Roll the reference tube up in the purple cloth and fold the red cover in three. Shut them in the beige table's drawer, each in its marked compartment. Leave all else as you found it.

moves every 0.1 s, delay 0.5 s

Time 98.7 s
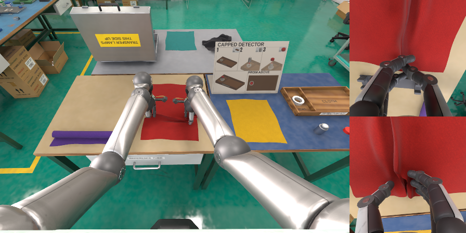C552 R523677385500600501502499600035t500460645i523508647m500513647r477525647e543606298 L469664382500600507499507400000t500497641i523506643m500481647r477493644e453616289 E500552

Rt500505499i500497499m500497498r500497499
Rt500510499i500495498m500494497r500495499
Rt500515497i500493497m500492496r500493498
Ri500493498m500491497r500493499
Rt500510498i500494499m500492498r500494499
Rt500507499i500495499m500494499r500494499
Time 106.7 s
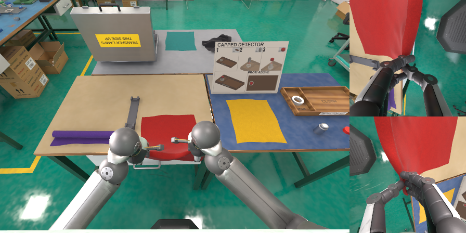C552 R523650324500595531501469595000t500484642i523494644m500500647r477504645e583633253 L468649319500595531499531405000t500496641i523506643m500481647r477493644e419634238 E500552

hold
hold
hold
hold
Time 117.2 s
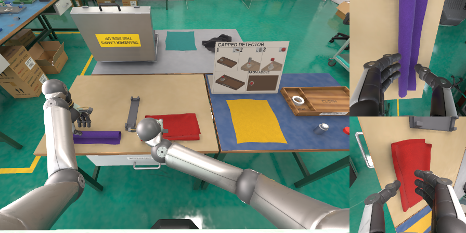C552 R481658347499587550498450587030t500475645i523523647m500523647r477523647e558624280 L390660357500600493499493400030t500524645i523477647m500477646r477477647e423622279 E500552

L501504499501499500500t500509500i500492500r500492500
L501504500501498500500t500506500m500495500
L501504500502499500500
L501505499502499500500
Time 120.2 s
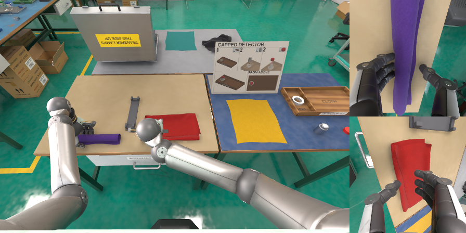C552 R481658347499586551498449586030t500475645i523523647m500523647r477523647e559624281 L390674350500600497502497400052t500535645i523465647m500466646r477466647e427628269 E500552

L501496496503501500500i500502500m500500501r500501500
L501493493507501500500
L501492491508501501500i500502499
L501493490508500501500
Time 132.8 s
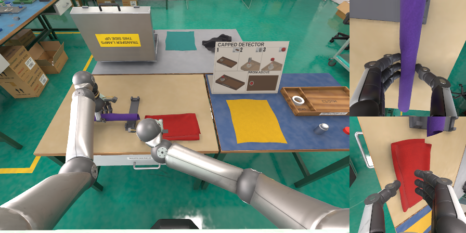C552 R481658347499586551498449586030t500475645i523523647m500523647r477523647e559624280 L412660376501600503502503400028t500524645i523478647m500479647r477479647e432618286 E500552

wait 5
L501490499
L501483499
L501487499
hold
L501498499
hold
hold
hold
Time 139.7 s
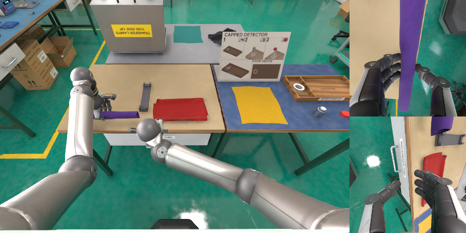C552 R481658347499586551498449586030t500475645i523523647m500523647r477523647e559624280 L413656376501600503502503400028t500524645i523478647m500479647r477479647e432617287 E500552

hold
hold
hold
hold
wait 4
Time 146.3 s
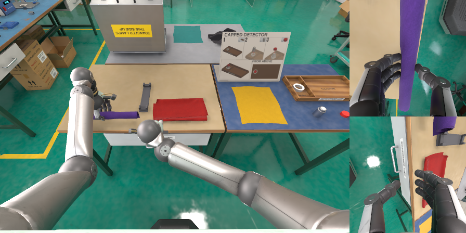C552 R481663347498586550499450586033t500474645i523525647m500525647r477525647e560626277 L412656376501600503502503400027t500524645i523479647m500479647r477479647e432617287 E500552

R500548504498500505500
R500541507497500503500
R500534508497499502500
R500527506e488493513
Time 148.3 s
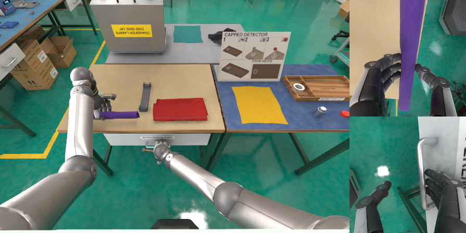C552 R480723353486590542506458591074t500453645i523545647m500545647r477545647e543627271 L413656376501600503502503400027t500524645i523479647m500479647r477479647e432617287 E500552

R502500468498499500500
R502499458498498500500
R502499452498498500500i500497500m500497500r500496500
R502500449498497500500i500496500m500496500
R502500447i500495500r500495500e523509474
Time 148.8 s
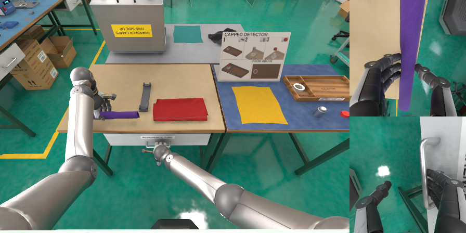C552 R480723350486590541506459591076t500453645i523546647m500546647r477547647e544627270 L413656376501600503502503400027t500524645i523479647m500479647r477479647e432617287 E500552

R502500447499497499500m500495500
R503500446498497499500i500494499m500495499
R502500447498497500500i500493499m500494499r500496500
R502500447498497500500r500496500
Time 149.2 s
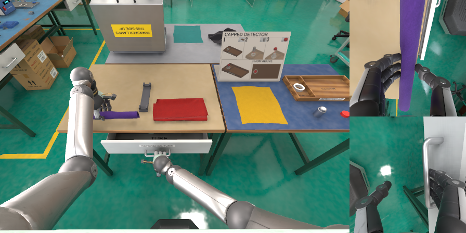C552 R480722333484591538504462592077t500454645i523549647m500548647r477548647e551633260 L413656376501600503502503400027t500524645i523479647m500479647r477479647e432617287 E500552

R502500447498497500500i500493500
R502500447498497499500i500493500e516500485
R502500447497497499500i500492500r500499500e515500487
R502500447497497499500
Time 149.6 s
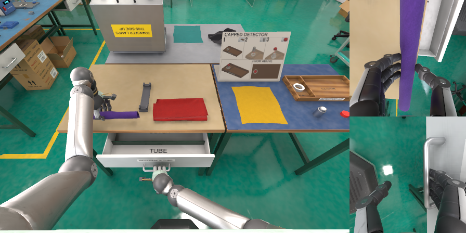C552 R480722312483592535500465593076t500453645i523548646m500547646r477546647e561636249 L412656376501600503502503400027t500524645i523479647m500479647r477479647e432617287 E500552

R502500447497497500500i500491500m500496501r500501500
R502500450498496500500r500502500
R502500454498496499500i500490500
R501500462
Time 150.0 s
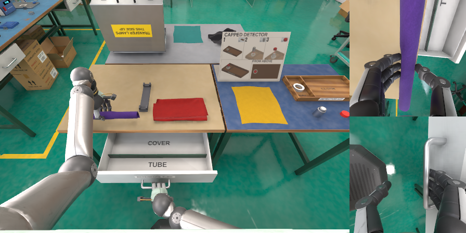C552 R481722291482593531496468594075t500453645i523548646m500546646r477543647e568637241 L412656376501600503502503400027t500524645i523479647m500479647r477479647e432617287 E500552

R501500471i500490500
R501495480499498500500i500491500m500499500
R502489486499497500500m500502500
R502479492499496499500m500503500e509498508
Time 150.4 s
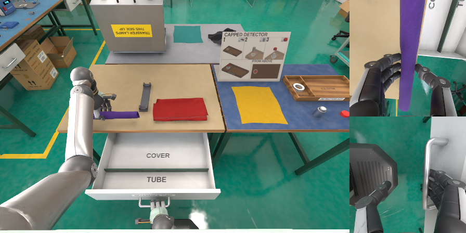C552 R481721272481594527493471595074t500453645i523548646m500545646r477544647e573637235 L412656376501600503502503400027t500524645i523479647m500479647r477479647e432617287 E500552

R503471497499495499500i500493500
R507467501499492497500i500496500
R510465501498490495500i500505500
R514464502497488493500i500507500
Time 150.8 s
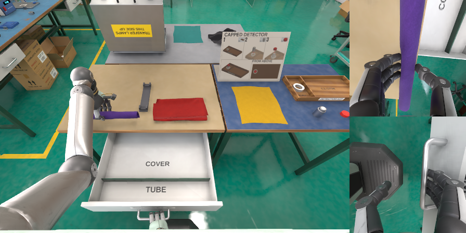C552 R482720260481595525490473596072t500453645i523544647m500542647r477545647e575636232 L412656376501600503502503400027t500524645i523479647m500479647r477479647e432617288 E500552

R516463502497487491500
R518464504498487491500
R519467510499488492500
R521475522500493495500i500501500
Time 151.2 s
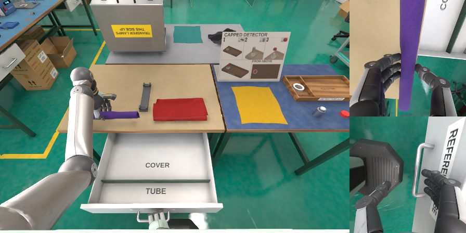C552 R484707259482596521480475595074t500453645i523538647m500545647r477545647e579636237 L412656377500600504502504400027t500524645i523479647m500479647r477479647e432617288 E500552

R522482533
R523487540501500499500
R523489544503502500500
R523490545504503501500
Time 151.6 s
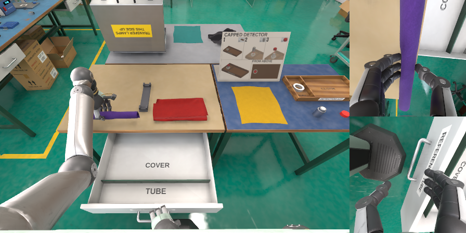C552 R491692261490598515459482590075t500453645i523545647m500545647r477545647e584633246 L412656376500600503502503400028t500524645i523479647m500479647r477479647e432617288 E500552

R522491543503502501500
R513495526502501500500
R504498508
hold
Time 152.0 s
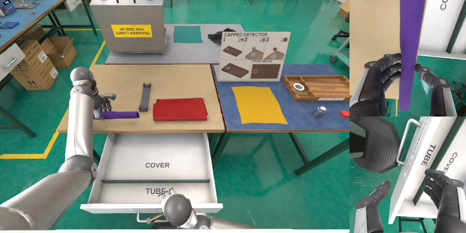C552 R501684276492599515456483588075t500453645i523545647m500545647r477545647e589633242 L412656376500600503502503400027t500524645i523479647m500479647r477479647e432617288 E500552

hold
hold
hold
hold
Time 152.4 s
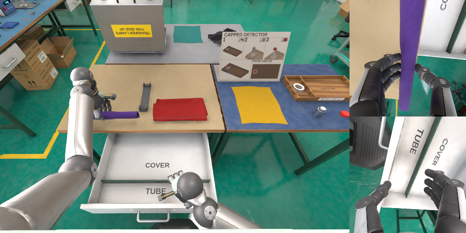C552 R508681291491598518458480589075t500453645i523545647m500545647r477545647e587634234 L412656376500600503502503400028t500524645i523479647m500479647r477479647e432617288 E500552

hold
hold
hold
hold
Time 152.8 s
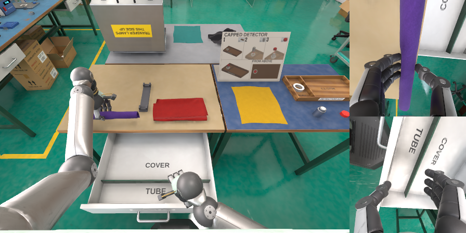C552 R508681291491598518458480588075t500453645i523545647m500545647r477545647e587634235 L412656376500600503502503400028t500524645i523479647m500479647r477479647e432617288 E500552

hold
hold
hold
hold
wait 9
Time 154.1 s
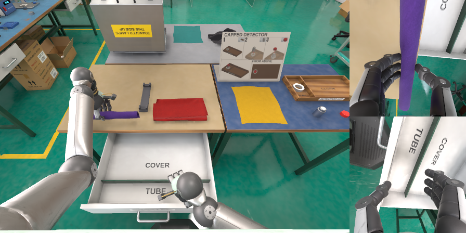C552 R507681291491598518458480588075t500453645i523545647m500545647r477545647e587633235 L412656376500600503502503400028t500524645i523479647m500479647r477479647e432617288 E500552

hold
hold
hold
hold
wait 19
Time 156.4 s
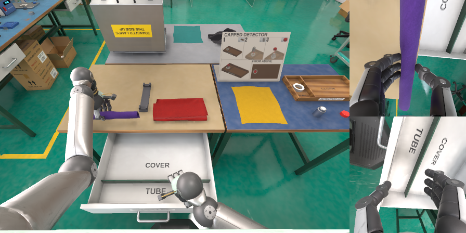C552 R507681291491598518458480588075t500453645i523545647m500545647r477545647e587633235 L412656376500600503502503400028t500524645i523479647m500479647r477479647e432617288 E500552

hold
hold
hold
hold
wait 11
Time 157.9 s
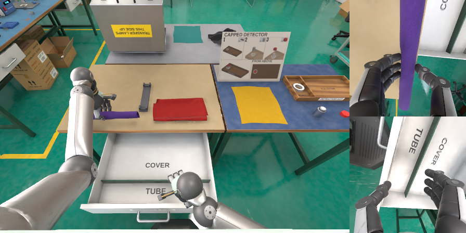C552 R507681291491598518458480588075t500453645i523545647m500545647r477545647e587633235 L412656376500600503502503400028t500524645i523479647m500479647r477479647e432617288 E500552

hold
hold
hold
hold
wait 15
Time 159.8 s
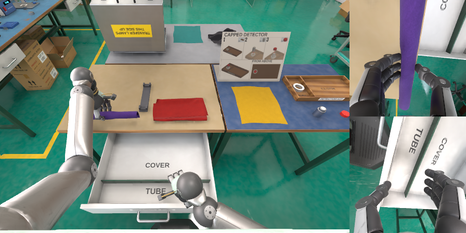C552 R507681291491598518458480588075t500453645i523545647m500545647r477545647e587633235 L412656376500600503502503400028t500524645i523479647m500479647r477479647e432617288 E500552

hold
hold
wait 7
R511493518500503500500t500502500i500497500m500498500r500497500 L517502484
R522487537499506500500t500504500i500495500m500495500r500495500 L533506470
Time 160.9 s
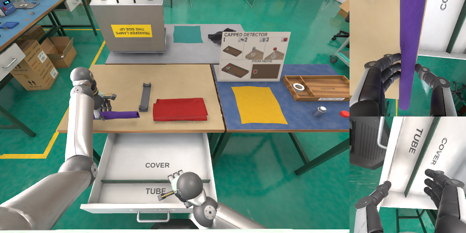C552 R507681291491598518458480588075t500453645i523545647m500545647r477545647e587633235 L412656376500600503502503400028t500524645i523479647m500479647r477479647e432617288 E500552

R527484543499507500500i500495500r500495500 L541508463
R527484543499506500500t500504500i500495500m500495500r500495500 L540506464500501500500
R526485544499506499500t500504500i500495500m500495500r500495500 L538507465
R525485544499507499500t500504500m500495500 L537508466
R525484545499507499500t500505500m500497500 L538508465
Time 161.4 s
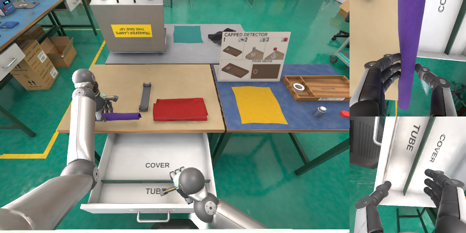C552 R511680297492598519461480590073t500454645i523544647m500544647r477544647e586634234 L417657372500600504502503400028t500524645i523479647m500479647r477479647e433619285 E500552

R524485544499506499500t500502500 L537508464499500500500
R521487544499506499500t500506499i500496500m500497500r500496500 L533509462498500500500
R517489545499507500500t500501500i500499500m500499500r500499500 L528512460497500500500
R512492545499507500500t500501500 L522514458496500500500
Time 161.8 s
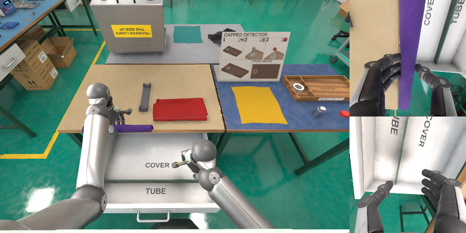C552 R522673317494598517470482594063t500458645i523538647m500538647r477538647e576636236 L434661357500600504501504400028t500524645i523479647m500479647r477479647e440629270 E500552

R509494546498507499500r500501500 L518517455495500499500
R506495546498507499500 L514518454494500499500
R505495548498507500500 L513519452493500500500
R504496547498506500500 L512520453492500500500
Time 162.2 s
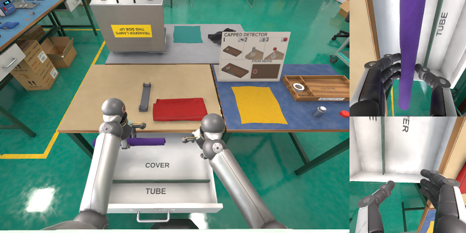C552 R531668337496599515479485597056t500462645i523535647m500535647r477535647e568636249 L449665341500600502501502400028t500524645i523479647m500479647r477479647e443635255 E500552

R503497545498506500500 L511522456492501500500
R503498540499505500500 L509525463492500500500
R502498535500504500500 L506528470491500500500
R501498528500502500500 L504531480491500500500
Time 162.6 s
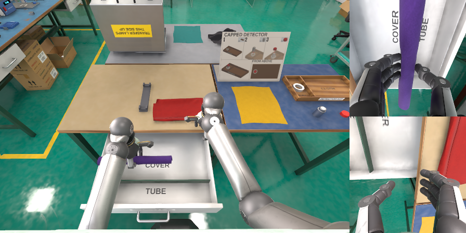C552 R535666355498599512488488599056t500462645i523536647m500535647r477535647e561631267 L456672324500600496501496400027t500524645i523479647m500479647r477479647e443637239 E500552

R500498523 L502532487491500500500
R501498513 L500520493494500500500
L500507497
hold
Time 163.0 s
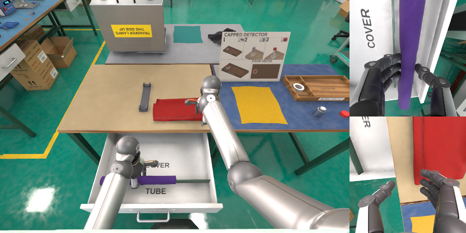C552 R537665377499600508498492600056t500462645i523536647m500535647r477536647e553621285 L461684304500598483501483402027t500524645i523479647m500479647r477479647e443637226 E500552

hold
hold
hold
R500500499500501500500
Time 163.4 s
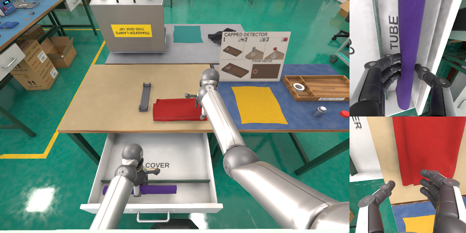C552 R537665385499600507499493600056t500462645i523536647m500535647r477536647e550613293 L462695298500596472501472404027t500523645i523479647m500479647r477479647e445637225 E500552

L499499500
hold
hold
hold
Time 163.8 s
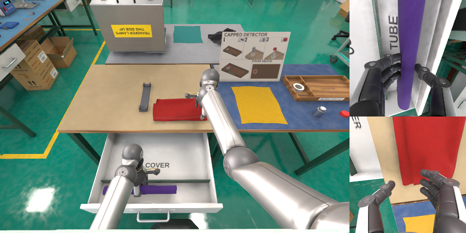C552 R537665385499600508499492600056t500462645i523536647m500535647r477536647e550613293 L462695299500596472501472404027t500523645i523479647m500479647r477479647e445637225 E500552

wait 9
L501512497498500500500
L501524495496500499500
L500525494496500499500
L500523495497500500500
L501521496
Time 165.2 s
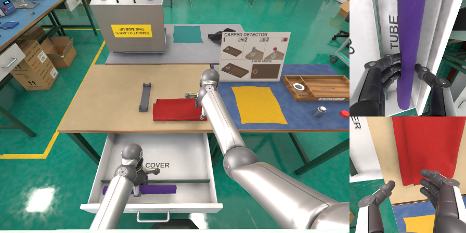C552 R537665385499600508500492600056t500462645i523536647m500535647r477536647e550613293 L462695299500596472501472404027t500523645i523479647m500479647r477479647e445637225 E500552

L501517497499500500500
L500510498
hold
L500499499
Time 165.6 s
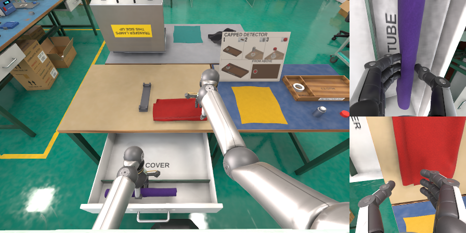C552 R537665385499600508500492600056t500462645i523536647m500535647r477536647e550613293 L462703297501595468500468405027t500523645i523479647m500479647r477479647e446637227 E500552

hold
hold
hold
L500500500501500500500
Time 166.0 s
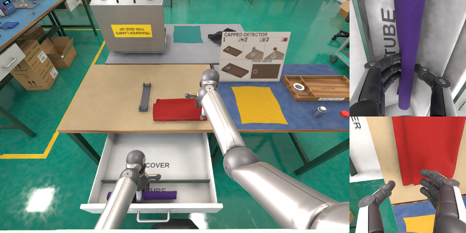C552 R537665385499600508500492600056t500462645i523536647m500535647r477536647e550613293 L462711296501594465500465406027t500523645i523479647m500479647r477479647e447637228 E500552

L500503500502500500500
L500504500502500500500
L500504500502500500500
L500504501503500500500
L500505501503500501500
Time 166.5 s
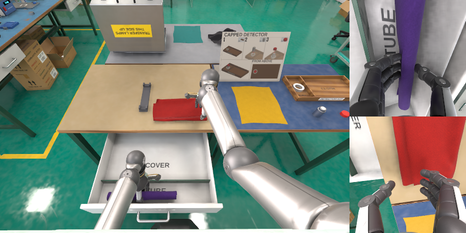C552 R537665385499600508500492600056t500462645i523536647m500535647r477536647e550613293 L462711296501594466500466406027t500523645i523479647m500479647r477479647e447637228 E500552

L499505500503500501500
L499504501503500500500
L500504500503500500500
L500505501503500500500
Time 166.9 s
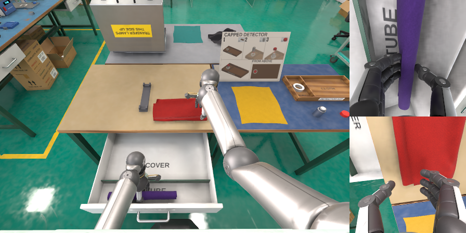C552 R537665385499600508500492600056t500462645i523536647m500535647r477536647e550613293 L462712297501595468500468405027t500523645i523479647m500479647r477479647e447637227 E500552

L500505500502500500500
L500505500502500500500
L500504499502500500500
L499505499502500500500
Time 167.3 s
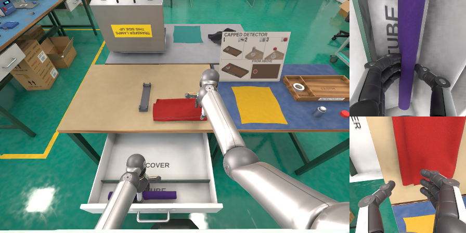C552 R537665385499600508500492600056t500462645i523536647m500535647r477536647e550613293 L462715297500596472501472404027t500523645i523479647m500479647r477479647e446637226 E500552

L500499499500500500500
L500497499500500500500
hold
hold
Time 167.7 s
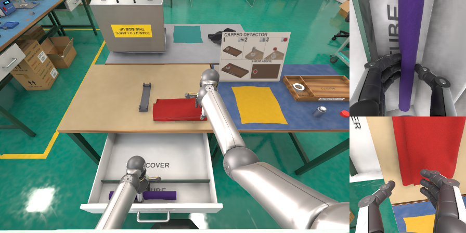C552 R537665385499600508500492600056t500462645i523536647m500535647r477536647e550613293 L462717298500597476501476403027t500523645i523479647m500479647r477479647e445637226 E500552

hold
hold
hold
hold
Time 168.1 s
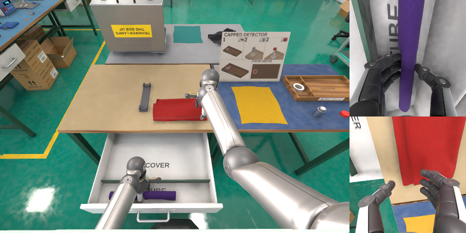C552 R537665385499600508500492600056t500462645i523536647m500535647r477536647e550613293 L462718298500597477500477403027t500523645i523479647m500479647r477479647e445637225 E500552

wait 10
L500499499501500500500t500484494i500508497m500509497r500508497
L500497499501501499500t500496497i500499499m500499499r500498499
L500496499t500509500i500489500m500489500r500488500
L500496499500499500500t500514500i500486500m500486500r500485500
L500494499t500516500i500487500m500486500r500487500
L500492499t500514500i500493500m500493500r500493500
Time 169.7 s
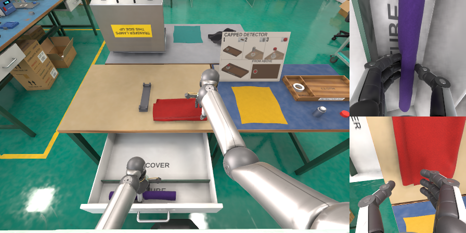C552 R537665385499600508500492600056t500462645i523536647m500535647r477536647e550613293 L462718298500597477501477403027t500523645i523479647m500479647r477479647e445637225 E500552

L500486499t500512500i500496500m500496500
L500478500501500500500t500511499i500496500r500496500
L500468500503500500500i500498500
L500460503505500500500t500499500r500499500
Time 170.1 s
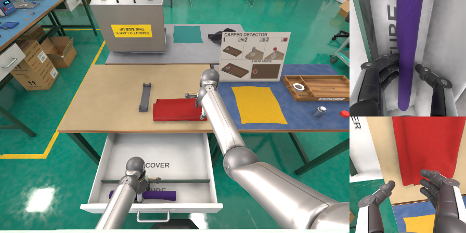C552 R537665385499600508500492600056t500462645i523536647m500535647r477536647e550613293 L462716298500598478500478402039t500528645i523471647m500471647r477471646e445637224 E500552

L501456507506500500500t500496500i500501500
L502454513507500500500t500495501r500501500
L504456522507500500500
L506459530507500500500t500498500
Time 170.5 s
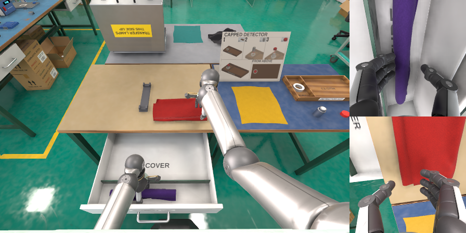C552 R537665385499600508500492600056t500462645i523536647m500535647r477536647e550613293 L462711298500597478501478403059t500540645i523464647m500464647r477464646e445637223 E500552

L507463535508500500500
L507465538508500500500
L507467541507500500500
L509471541506500500500
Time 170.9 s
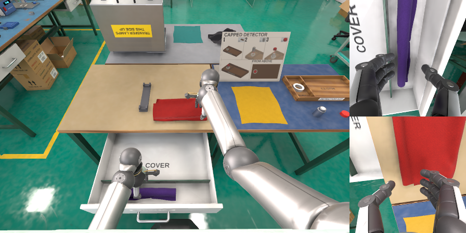C552 R537665385499600508500492600056t500462645i523536647m500535647r477536647e550613293 L462692302500599487501487401059t500540645i523464647m500464647r477464646e442637221 E500552

L511478544505500500500
L512486547504500500500
L512492549
L513494550
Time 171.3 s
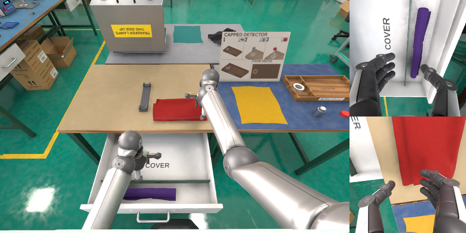C552 R537665385499600508500492600056t500462645i523536647m500535647r477536647e550613293 L465676317500600499501499400057t500538645i523464647m500464647r477464646e442638232 E500552

L513495551501500500500
L513496550
L513495551502500500500
L513495549
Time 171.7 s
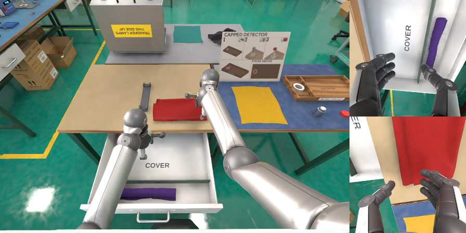C552 R537665385499600508500492600056t500462645i523536647m500535647r477536647e550613293 L469666337500600506501506400057t500538645i523464647m500464647r477464646e445636250 E500552

L513495550
L512496547
L507497528502500500500
L502498507
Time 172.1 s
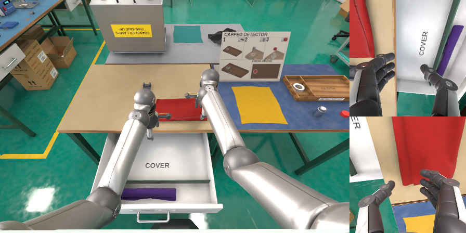C552 R537665385499600508500492600056t500462645i523536647m500535647r477536647e550613293 L475664360500600506501506400057t500538645i523464647m500464647r477464646e451628271 E500552

L499499498
hold
hold
hold
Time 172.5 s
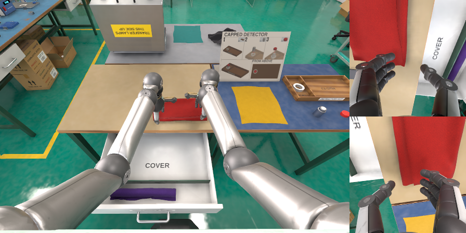C552 R537665385499600508500492600056t500462645i523536647m500535647r477536647e550613292 L480662382500600506501506400057t500538645i523464647m500464647r477464646e457614290 E500552

R499512502 L500513504
R499523504 L500524508499499500500
R499522504499499500500 L500524506
R499516502 L500517503
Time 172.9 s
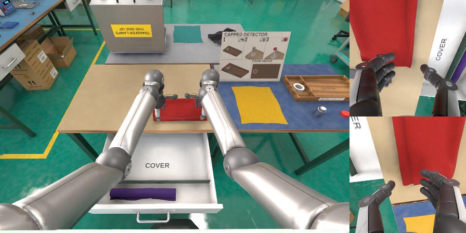C552 R537665385499600508500492600056t500462645i523536647m500535647r477536647e550613292 L481662384500600508501508400057t500538645i523464647m500464647r477464646e458613291 E500552

R499512499 L500513500
R500510498 L500509499
R500505498 L500505498
hold
